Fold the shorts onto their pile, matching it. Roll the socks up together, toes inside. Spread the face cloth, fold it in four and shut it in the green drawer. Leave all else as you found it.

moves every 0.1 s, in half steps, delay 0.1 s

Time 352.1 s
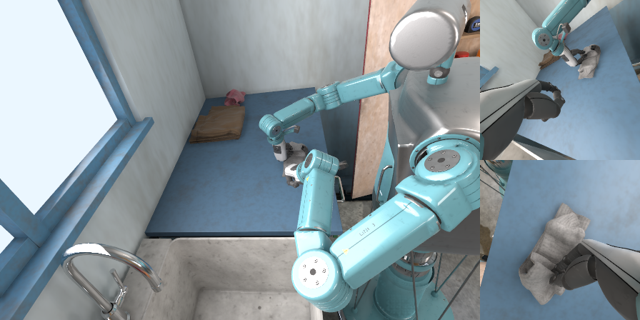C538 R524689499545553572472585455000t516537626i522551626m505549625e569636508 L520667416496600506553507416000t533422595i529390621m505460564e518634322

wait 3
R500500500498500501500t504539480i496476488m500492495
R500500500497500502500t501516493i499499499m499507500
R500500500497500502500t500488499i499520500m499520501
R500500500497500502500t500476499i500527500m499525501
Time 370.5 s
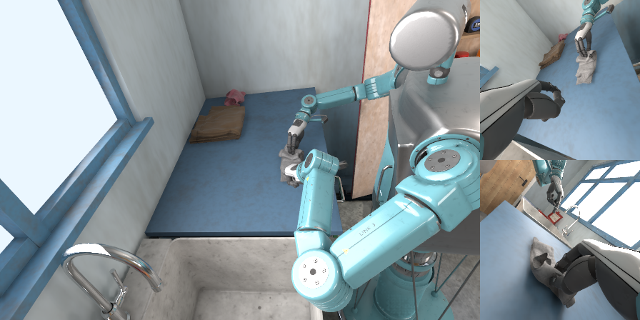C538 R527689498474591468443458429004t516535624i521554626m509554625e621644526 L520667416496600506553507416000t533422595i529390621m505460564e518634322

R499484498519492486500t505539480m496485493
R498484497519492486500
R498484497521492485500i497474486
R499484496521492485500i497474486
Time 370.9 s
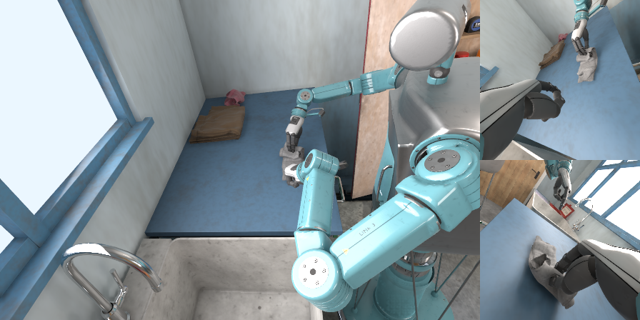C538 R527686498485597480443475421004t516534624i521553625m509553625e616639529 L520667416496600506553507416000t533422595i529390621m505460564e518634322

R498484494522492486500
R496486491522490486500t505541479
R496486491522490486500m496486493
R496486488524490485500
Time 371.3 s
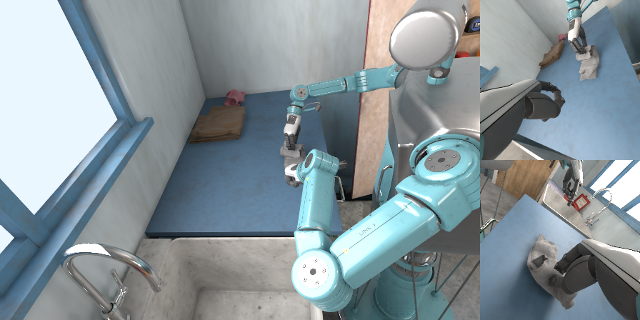C538 R527683497496600496447494415004t516533625i522552625m509553625e610636530 L520667416496600506553507416000t533422595i529390621m505460564e518634322

R496488488524490485500
R496488488525490487500
R495490486525490487500
R495492486523490488500
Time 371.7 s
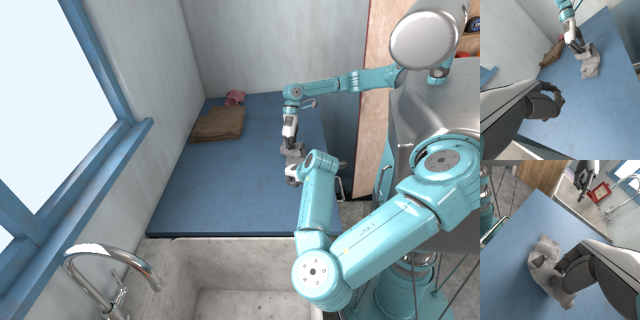C538 R527680496506599514454515413004t516533625i521551625m509552625e602634529 L520667416496600506553507416000t533422595i529390621m505460564e518634322

R497494485523490488500
R498494484525488490500i497475486
R497496482524488492500
R497496482524488492500
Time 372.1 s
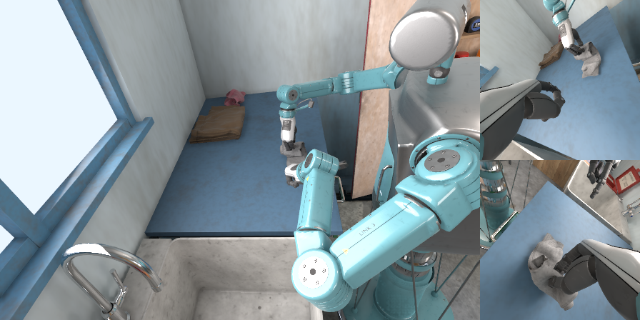C538 R526678493512594532463535414004t516532625i521551625m509552625e592633526 L520667416496600506553507416000t533422595i529390621m505460564e518634322

R497496482523488491500
R496498481521488492500
R496498481520488493500
R496498481520490493500
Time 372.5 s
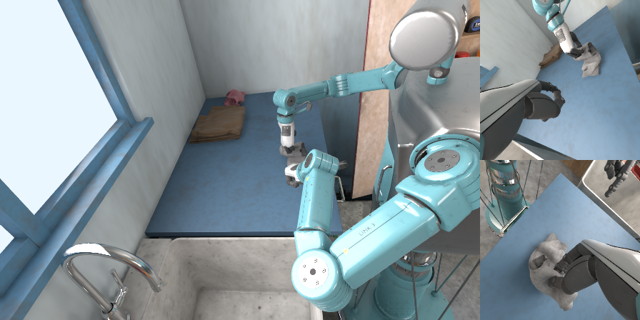C538 R525678490514586548473550418004t516532625i521550625m509551625e584633522 L520667416496600506553507416000t533422595i529390621m505460564e518634322

R499500481520490493500
R497500482518490494500m497487493
R497500482516490495500
R498500484515492494500t505543478
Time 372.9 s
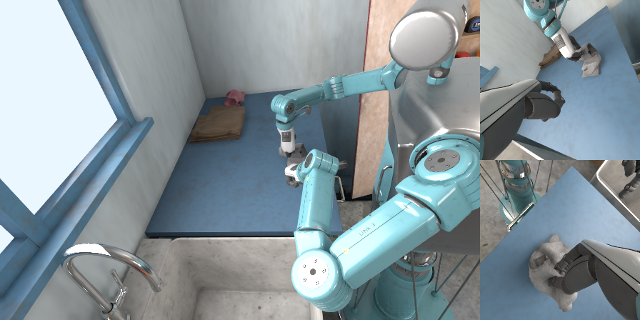C538 R525677487514578561481562424003t516532625i521550625m504550624e577633517 L520667416496600506553507416000t533422595i529390621m505460564e518634322

R500502490509496496500t505544478i497475487
hold
Ri497474486m503489494
Rt505545477
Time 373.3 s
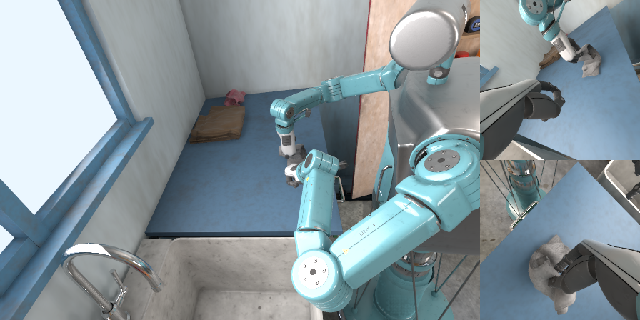C538 R525677485514574566485567427002t516532625i521550625m502548624e574633515 L520667416496600506553507416000t533422595i529390621m505460564e518634322

Rm503488494
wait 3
Ri497474486
hold
R500500497503498500500e494492499
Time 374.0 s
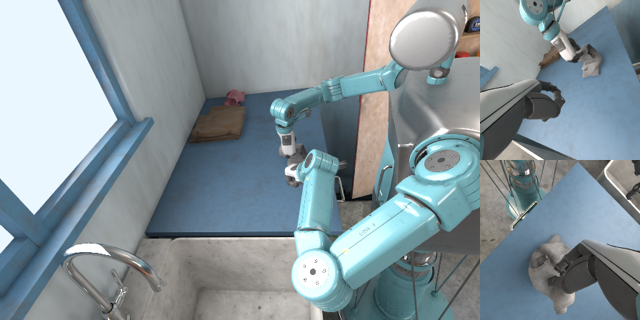C538 R525677485514574565485567427002t516532626i521549625m504548625e574633515 L520667416496600506553507416000t533422595i529390621m505460564e518634322

R500500490507494500500t505546477e488488497
R500502483512492499500e480484490
R502504479513490498500e476482488
R501506477515488497500e475478486
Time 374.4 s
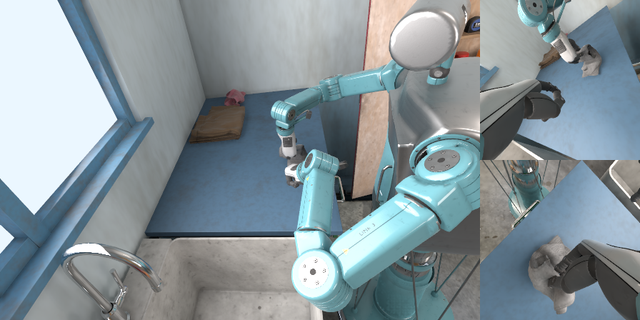C538 R525677483511571569488570430002t516532626i521549625m504548625e572630514 L520667416496600506553507416000t533422595i529390621m505460564e518634322

R504508478516486498500e473478483
R504508478516486498500e474480482
R505510476514488499500e476488480
R507514475512488499500e479496478
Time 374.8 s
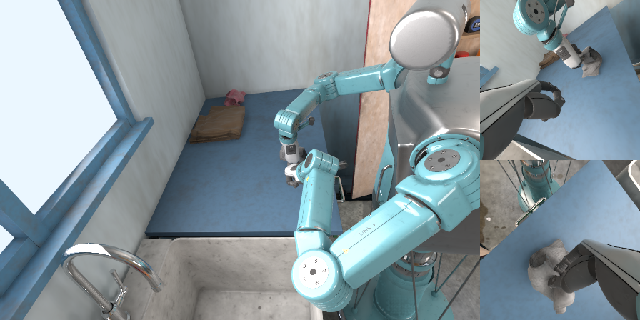C538 R525678479505562578495578438002t516532626i521549625m504548625e566626510 L520667416496600506553507416000t533422595i529390621m505460564e518633322

R508516474512490499500m502488493e482500479
R508518477510490500500e482496479
R509520481509490499500e484494482
R506520488507492500500i497474485m502488493e489498485
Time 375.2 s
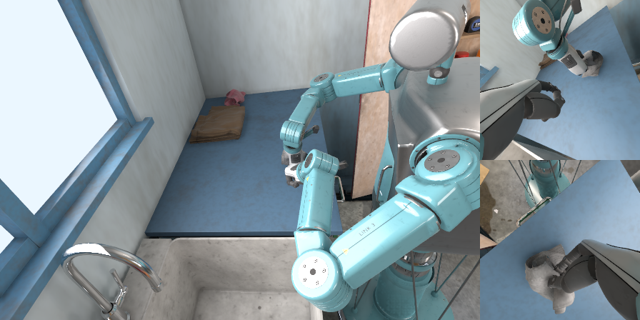C538 R527682474499555583500583445002t517532626i521549625m503548624e562625506 L520667416496600506553507416000t533422595i529390621m505460564e518634322

R505518494506496501500
R505518496503496500500
R503516498503496500500
R502516499
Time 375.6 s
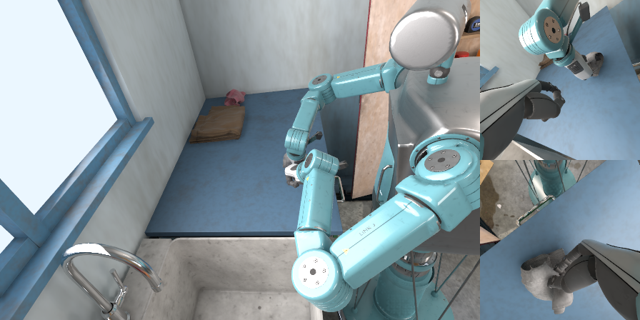C538 R528685472495552585502586448002t517531626i521549625m504548624e560626503 L520667416496600506553507416000t533422595i529390621m505460564e518634322

R502514499503498500500
R502510499
R500506500502498499500
R501502502
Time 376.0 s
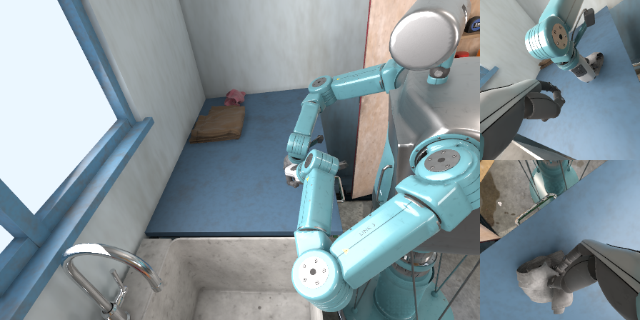C538 R528688472493550586503586450002t517531626i521549625m504548624e560627502 L520667416496600506553507416000t533422595i529390621m505460564e518634322

hold
hold
hold
R500500500497500500500i497475486
R500498500494500499500t501532488i499489495m500500499
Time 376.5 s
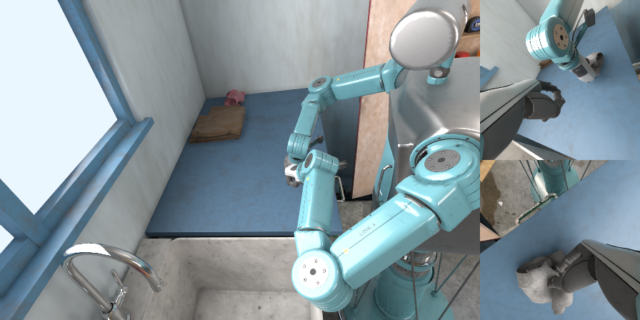C538 R528688472493550586504586450002t517531626i521549625m504548624e560627502 L520667416496600506553507416000t533422595i529390621m505460564e518634322

R498496501493500500500t498497500i500521504m499528504
R498496501493500500500t498467499i501546501m500545502
R500496500492500499500t498458499i498547499m500547499
R500498500492500499500t500459496i497538495m501535496
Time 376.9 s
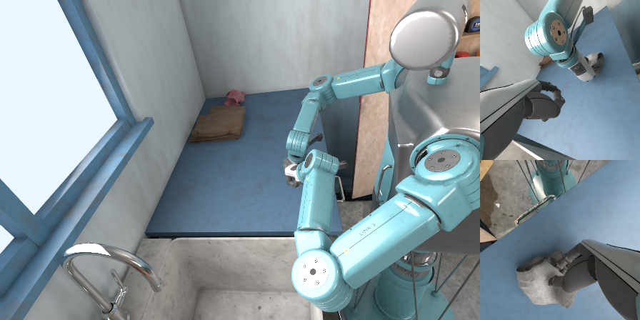C538 R528688472493554584503584446024t516529626i523566629m504568628e561627504 L520667416496600506553507416000t533422595i529390621m505460564e518634322

R502506499490500497500t500483497i497531493m500531496
R502510499490500497500t500498499i498531492m500529495
R503512500489500498500i499531491m500529495
R503512500489500498500i500530491m500528495
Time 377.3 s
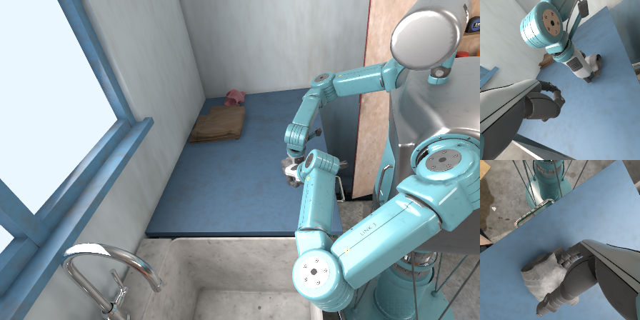C538 R528685472494560580503580440081t515492624i520588626m504589625e563625507 L520667416496600506553507416000t533422595i529390621m505460564e518633322

R504514499490500497500i500529491m500526496
R503514498492500496500i501528491m501524496
R503514498492498496500m501522497
R503514500492498496500i501525492
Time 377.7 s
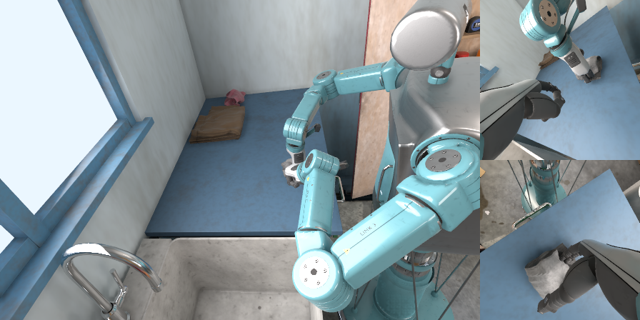C538 R527684472494567574503574433089t515494624i520598624m504600623e565625510 L520667416496600506553507416000t533422595i529390621m505460564e518634322

R503514500492500496500i502522492m501518498
R503514498493500498500m501516498
R504514499493500498500i502516493m501513499
R504512499493500498500i502513494m500510499
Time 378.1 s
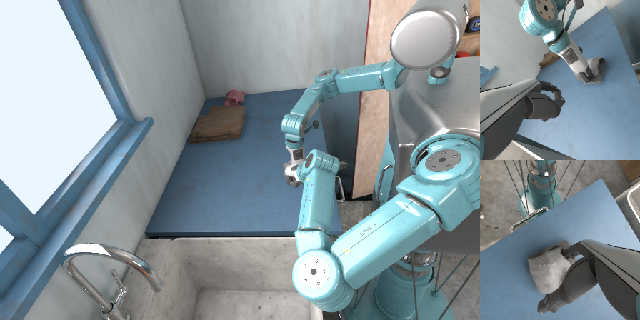C538 R527683472494573569504569428096t515494624i520607623m504607623e567624513 L520667416496600506553507416000t533422595i529390621m505460564e518634322

R503506500492500496500i502509496m500508500
R502502503490502497500i502505498m500505500
R500492507483504497500i501499501m500502501
R500480510476506498500i501495503m500498501
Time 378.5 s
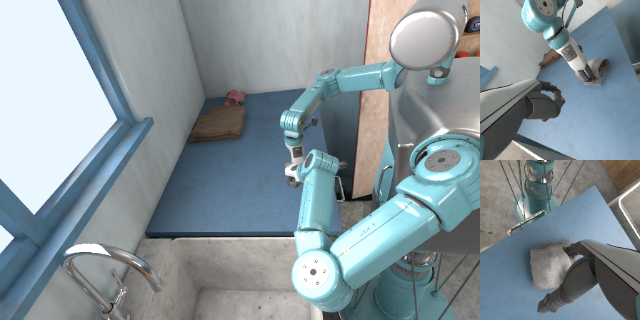C538 R528683472495578562505562422096t515494624i522616619m504611624e570625515 L520667416496600506553507416000t533422595i529390621m505460564e518634322

R497472512473508500500i499488505m500491501
R496472515473508500500i499486505m500489501
R499476516472506498500i499489503m500491500
R499480516472504498500i499494501
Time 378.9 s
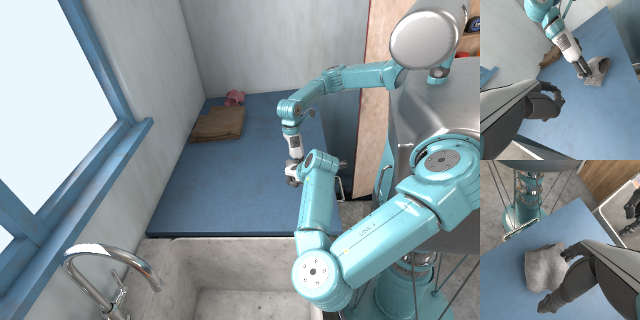C538 R527678473499589546501546411096t515494624i522606624m505605625e576624521 L520667416496600507553507416000t533422595i529390621m505460564e518633322

R500482517473504500500
R500484517474506502500i500499500
R500486517476504500500
R500486517476504500500
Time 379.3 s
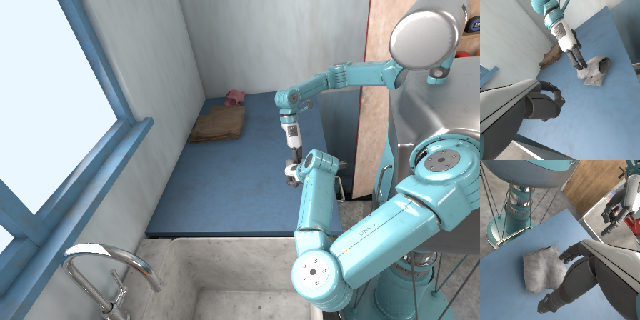C538 R527674476500597526497526404090t515494624i521599625m505600625e584623526 L520667416496600507553507416000t533422595i529390621m505460564e518633322

R499488516476504500500
R502492516478504501500
R502494516480504500500
R502494513483502500500e516498508
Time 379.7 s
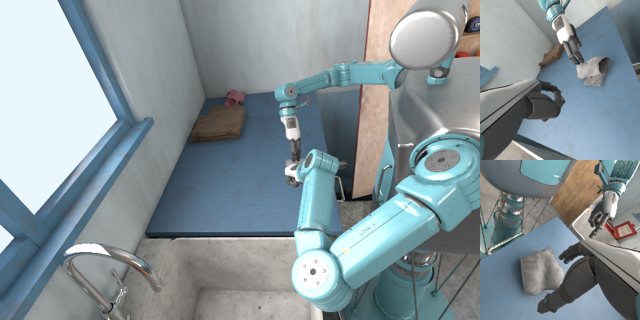C538 R527672479500600509495509401090t515494624i521599625m505600625e589624528 L520667416496600506553507416000t533422595i529390621m505460564e518633322

R500496507488502501500e509496506
R500500503
R500500500500500500500
hold
